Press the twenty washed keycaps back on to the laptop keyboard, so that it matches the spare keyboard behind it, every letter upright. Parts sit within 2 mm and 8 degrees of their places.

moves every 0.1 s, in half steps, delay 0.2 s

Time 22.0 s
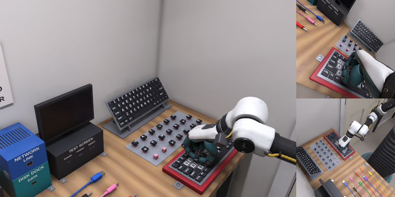C529 R540632399500600500424500565004t517532607i519559609m507544567r490541560l478540555e626592339

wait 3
R498498501
hold
R498498499
hold
hold
R499502498
R500506500
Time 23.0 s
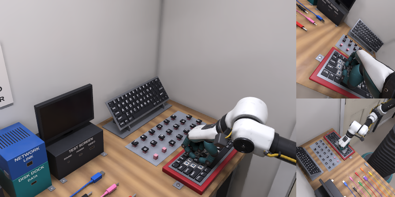C529 R540632399500600500424500565004t517532607i519559609m507544567r490541560l478540555e625592339

R500506500
hold
hold
hold
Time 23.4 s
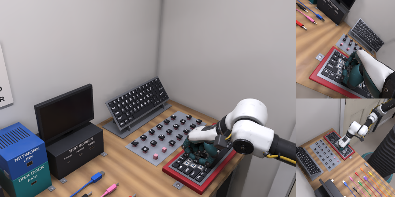C529 R541633399500600500424500565004t517532607i519559609m507544567r490541560l478540555e625592339

Rt500501499i500497498l500500499
Rt501500500i500499500l500500501
Rt500498500i500502500l500500501
Rt500495500i500505500l500500501
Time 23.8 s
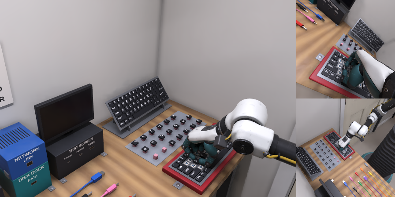C529 R541633399500600500424500565004t517532607i518559609m507544567r490541560l478540554e625592339

Rt499494500i499509500m500500502r500500502
Rt500497500i499506499m500500505l500500502
Rm500500506r500501503
Rr500500502
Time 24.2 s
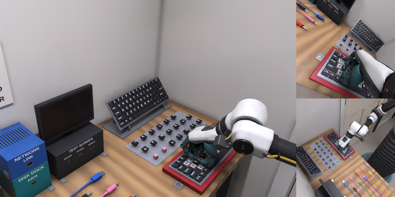C529 R541633399500600500424500565013t517527607i518566609m507543568r490541561l478540555e625592339

R498494499501500502500m500500503r500500502l501500502
R496488499503500505500r500500502
R488486503506500507500r500500502
R478490512508500508500l500499501
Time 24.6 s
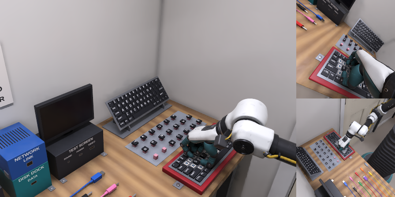C529 R540633399499600500424499565013t518527607i517567608m507543574r490541564l478540558e625592339

R477498514508500508500r500499501
R486506508r500499501
R494510502l501500500
R498508499
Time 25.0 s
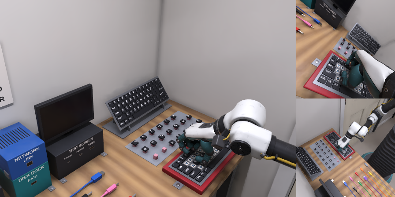C529 R537632402494600505424492564013t518527607i517567608m507543574r490541565l478539559e624593338

R499504498
hold
hold
R499492498
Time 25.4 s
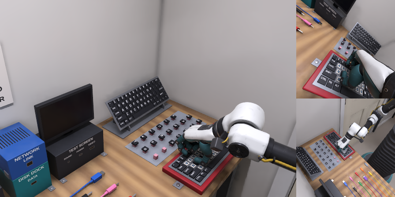C529 R536633402494600506424491564013t517527606i517567608m507543574r490540566l479539559e623594337

R498482499
R495476505
R492476515498500499500
R483484529497500497500
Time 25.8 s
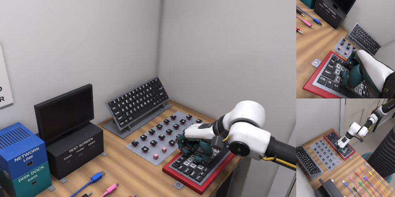C529 R536631402494600506424491564013t517527607i517567608m507543574r490540566l479539559e623594338

R475492544497500495500
R467496556497500495500
R462496566497500495500
R465504561497500497500
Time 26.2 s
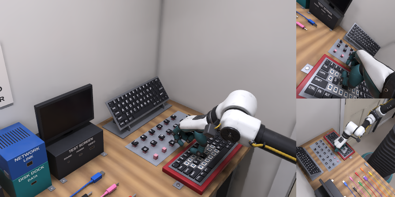C529 R533629409496600503424495565013t517527607i517567608m507543574r490540566l479539559e618593343

R470512549497500497500
R478518533
R485518521499500496500
R492518510
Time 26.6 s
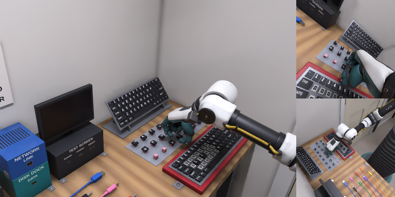C529 R526631421499600500424499565013t517527607i517567608m507543574r490540566l479539559e604593350

R497514503
R500510500
R501504498
R501500498
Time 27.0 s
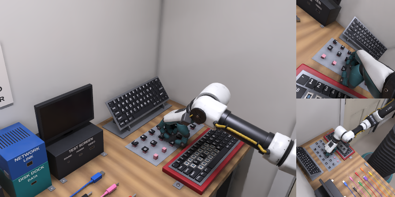C529 R525635423500600500424501564013t517527607i517567608m507543574r490540566l479539559e599593350

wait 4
R501496498
hold
R501496498
hold
hold
Rt500505500i500495500
R500498500
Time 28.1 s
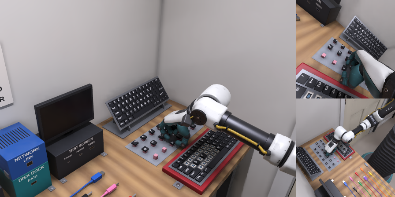C529 R525636423500600500424500565013t517527607i517567608m507543574r490540566l479539559e599593350

Ri501495500
Ri501495500
Rt500501500i501495500
Rt500502500i500495500
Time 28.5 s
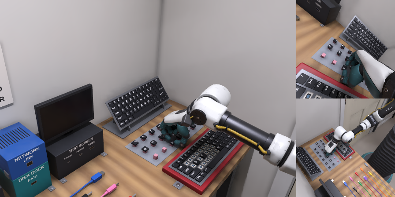C529 R525636423500600500424500565006t517532607i518562608m507543574r490540566l479539559e599593350

R499498498t500499499i500499499
R499496498t500502498i500497498m500500498r500500498l500500499
R499492498m500500497r500500497l500500497
R501482498500502500500t501504499m500500497
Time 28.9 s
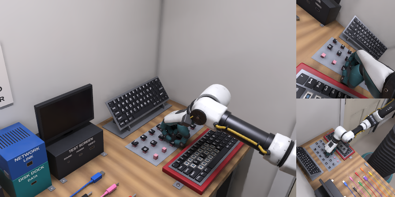C529 R525636423500600500424500565004t517532607i518559609m507543574r490540566l479539559e599593350

R503476495500512500500i501496498m500500497r500500497l501500498
R506474492500524500500t500503498m500500497r500500497l501501498
R511476489500534500500m500500497
R515476488500538500500
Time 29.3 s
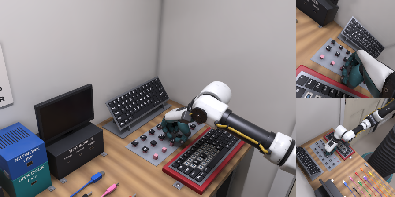C529 R526633423500600500427500569004t518532607i518559608m507543570r490540562l479539556e599593350

R520482482500538500500m500501498r500501498l500500499
R525490479500538500500
R527494478500540500500
R527496478500540500500
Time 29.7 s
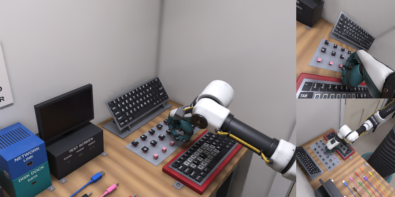C529 R529629420500600500447500585004t518532607i519559608m507544567r490541560l479540554e600595346

R525498479500540500500
R525498479501540498500
R527498478499540498500
R527496478499538498500
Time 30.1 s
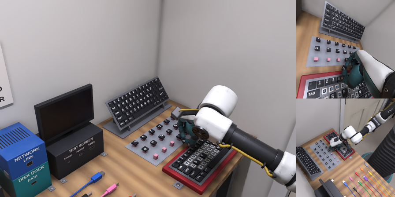C529 R535629417499600500473500596005t518532607i518559608m507544567r490541559l479540554e600598341

R528496480500538500500
R526496481500538500500
R525498479499540498500
R525498479499540498500
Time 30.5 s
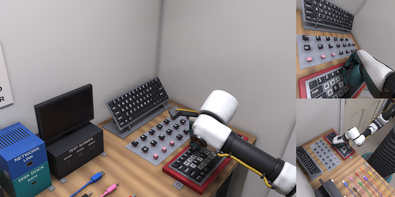C529 R540629413499600500501500600005t518532607i518559608m507544567r490541559l479540554e599600336

R525498479499538498500
R530498480500540500500
R529500478500540500500
R527502478500540500500
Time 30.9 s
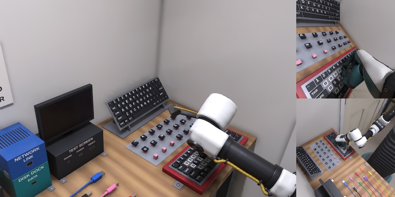C529 R546629409500600500528500596005t518532607i518559608m507544567r490541559l479540554e597601332

R521504484499538498500
R515506488499538498500
R510508491499530498500
R507508494500520500500
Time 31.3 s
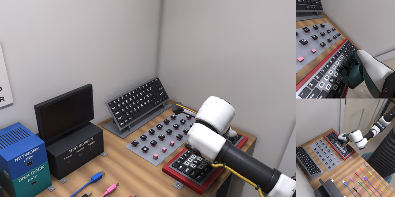C529 R551630405500600500554500584005t518532607i518559608m507544567r490541559l479540554e595602330

R503508497500512500500
R501506498
hold
hold
